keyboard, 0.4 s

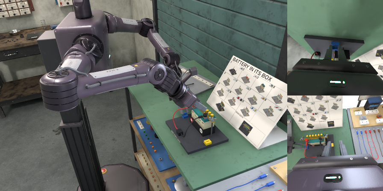R 176 547 780, 67 71 22, 32 0 -95, 26. L 151 766 1052, 19 82 -54, 94 0 34, 18. Base. Camera 814, -4 52 85, 100 8 0

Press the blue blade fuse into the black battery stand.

L> f2 z11
